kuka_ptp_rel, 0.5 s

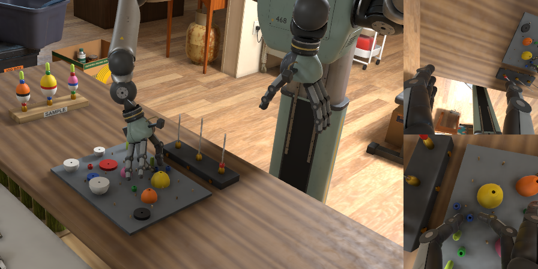R joints 81 51 -114 89 -43 20 123, 507 -216 35, -6 49 -87, 99 13 0, 24, tips 0 -22 145, 23 101 130, 0 20 146, -23 102 129. L joints 132 31 -125 104 -71 31 -113, 527 189 346, 0 0 -100, 0 -100 0, 126, tips 0 76 145, 23 -74 147, 0 -74 147, -23 -74 147. Torso joints 798. Base. Camera 1559 603 844, -75 -47 -46, -57 82 8

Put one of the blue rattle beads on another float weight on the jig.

R: PTP_REL {A1 -0.20, A2 -0.38, A3 -0.64, A4 -0.63, A5 0.75, A6 0.22, A7 -0.12}
R: GRIP(17.9)
R: SET_thumb({thumb_x 0.0, thumb_y 5.1, thumb_z 0.0})
R: SET_middle({middle_x 0.0, middle_y -4.0, middle_z 0.2})
R: SET_ring({ring_x 0.0, ring_y 1.4, ring_z -0.2})
